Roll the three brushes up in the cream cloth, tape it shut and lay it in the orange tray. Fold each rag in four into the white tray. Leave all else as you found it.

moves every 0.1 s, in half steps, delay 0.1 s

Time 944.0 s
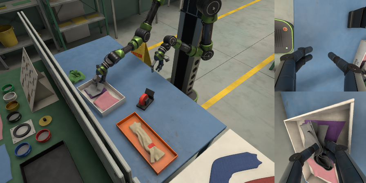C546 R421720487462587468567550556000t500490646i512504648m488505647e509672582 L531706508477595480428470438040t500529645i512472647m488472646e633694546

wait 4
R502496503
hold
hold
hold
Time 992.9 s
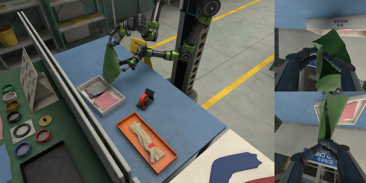C546 R455641498431569480552528419000t500498642i512505645m488506645e525660560 L460698506408521467534501406013t500515644i512485646m488484645e591693542

Lt500498500i500502500m500502500
Lt500499501i500503500m500503500
Lt500497499i500503499m500503499
Lt500493497i500506498m500506498
Lt500498500i500501500m500501500
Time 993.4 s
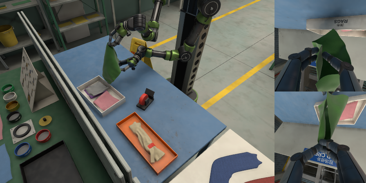C546 R455641498431569480552528419000t500498642i512505645m488506645e525660560 L460698506408521467534501406008t500513645i512489646m488488646e591693542

Lt500495498i500504499m500504499
Lt500500502i500502501m500502501
Lt500498502i500503501m500503501
Lt500499502i500503501m500503501
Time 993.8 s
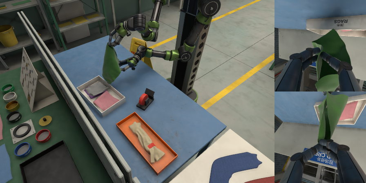C546 R455641498431569480552528419000t500498642i512505645m488506645e525660560 L460698506408521467534501406000t500508644i512492645m488491646e591693542

Lt500497500i500504500m500504500
Lt500495500i500505500m500505500
Lt500494500i500506500m500506500
Lt500499499i500507499m500506499
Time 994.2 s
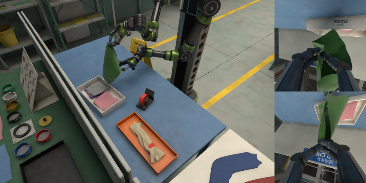C546 R455641498431569480552528419000t500498642i512505645m488506645e525660560 L460698506408521467534501406000t500508646i512493647m488493647e591693542

Lt500493497i500507497m500506497
Lt500485493i500513494m500512495
Lt500478489i500516491m500515492
Lt500479489i500516492m500516492
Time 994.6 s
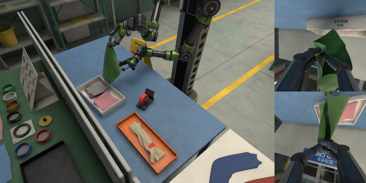C546 R455641498431569480552528419000t500498642i512505645m488506645e525660560 L460698506408521467534501406000t500508647i512495648m488495647e591693542

hold
Lm500515493
hold
hold
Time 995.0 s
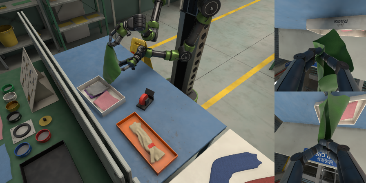C546 R455641498431569480552528419000t500498642i512505645m488506645e525660560 L460698506408521467534501406000t500505646i512496647m488496647e591693542

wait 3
R502498503496500500500 L503498501497500499500
R502500506493500500500 L505496497496500498500
R501502509486500500500 L508494495492502495500
R499502513480500498500 L512492490489504493500
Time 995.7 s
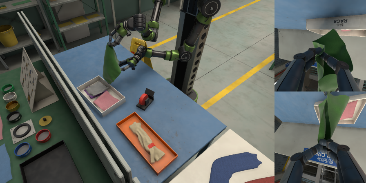C546 R455641498431569478552527419000t500498642i512505645m488506645e525660560 L460698506408521467534500406000t500505646i512496647m488496647e591693542

R498502515476500499500 L516490488485506488500
R499504517471500499500 L519488485483506487500
R500504519468502499500 L521488484481506486500
R500506519466502498500 L522488482480506487500
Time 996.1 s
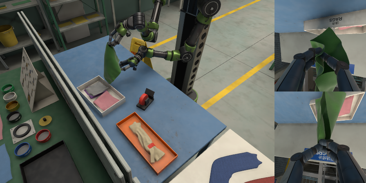C546 R455641500431566470552516416000t500498642i512505645m488506645e524664564 L462696503409524468531491405000t500505646i512496647m488496647e594694542

R498504520466502498500 L520488483480506487500
R497506518467500500500 L520488483481506488500
R497504518468500499500 L520488483483506487500
R499506517468500499500 L522488482481506486500
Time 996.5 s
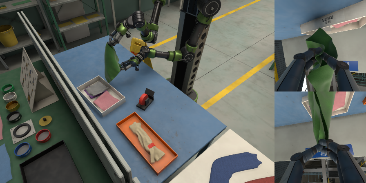C546 R454642503431559458551498414000t500498642i512505645m488505645e524669569 L465695500409528468526478406000t500505646i512496647m488496647e597695541

R500504519468500499500 L520486483481506486500
R500506519467500500500 L521488484480506487500
R498506520466500498500 L520488483480506487500
R497506518466500498500 L520488483480506487500
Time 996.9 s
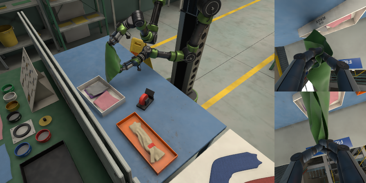C546 R454643505432551447551481416000t500498642i512505645m488505645e524674575 L469693497411532468521466408000t500505646i512497647m488496647e600695541

R497506518467500497500 L520486483481506486500
R499506517468500499500 L520488483483506487500
R499506517468500499500 L521488484483506487500
R500508519467500497500 L521486484480506487500
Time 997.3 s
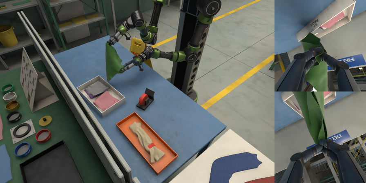C546 R453644508433540438551464422000t500498642i512505645m488505645e525679581 L472691494413536467514454412000t500505646i512497647m488496647e602696541

R499508517468500494500 L519484485480506487500
R499508517470500493500 L518480484480506487500
R499510517472498489500 L516480485483506487500
R499512517474496486500 L515476486483506487500
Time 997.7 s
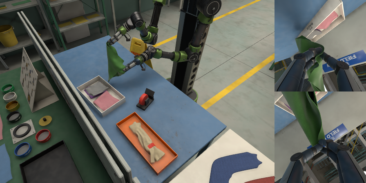C546 R453646510434530432549449430000t500498642i512505645m488505645e526683588 L475689491414539466507444418000t500505646i512497647m488496647e605696541

R501512516477496482500 L514474489483504487500
R502512518479494478500 L512470490483506487500
R502514518480494475500 L512470490483506487500
R500514519480494475500 L512470490483506487500
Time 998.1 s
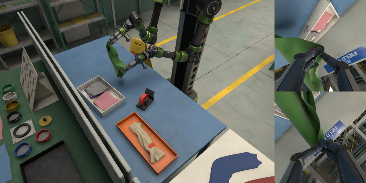C546 R453648513438526426545435439000t500498642i512505645m488505645e525685593 L478685489417543465499435424000t500505646i512497647m488496647e605696540

R501514516480494475500 L511470491483506487500
R501514516480492475500 L511468491484506489500
R501514516481492474500 L511468491484506489500
R501514516481492474500 L512466490483504487500
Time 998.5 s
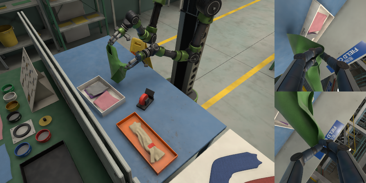C546 R453650515444526422537423448000t500498642i512505645m488505645e524687597 L479681487418545464492429430000t500505646i512497647m488496647e605696540

R501514516480492475500 L512468490483504487500
R502516518480494475500 L512468490483506487500
R502516518480494475500 L512468490483506487500
R501514516480494475500 L511468491483506487500
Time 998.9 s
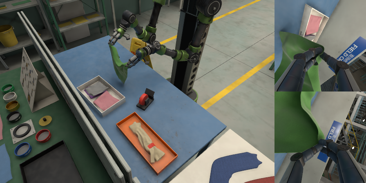C546 R453653517451524416527413459000t500498642i512505645m488505645e522688601 L481675485421547461485424437000t500505646i512497647m488496647e604696540

R501514516480492475500 L511468491484506489500
R501516516481492474500 L511468491484506489500
R501516516481492474500 L512468490483506487500
R501516516480492475500 L512468490483506487500
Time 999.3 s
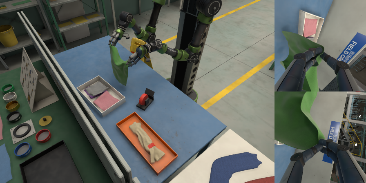C546 R453656520459521411513405472000t500498642i512505645m488505645e522689606 L483670483423550459476419447000t500505646i512497647m488496647e603696539

R501516516480494475500 L512468490483506487500
R501516516480494475500 L514468491484506489500
R501512516481494477500 L512470493484504489500
R501512513484494479500 L510474494486504490500
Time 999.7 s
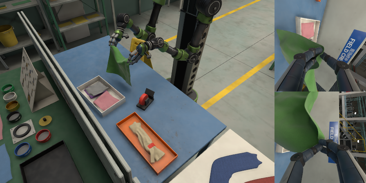C546 R453659522464517408501402482000t500498642i512505645m488505645e522690610 L484665481425551457469416455000t500505646i512497647m488496647e602695538

R502510511489496486500 L508480495490504492500
R502506506492496491500 L507486496492502495500
R502502503495498496500
hold
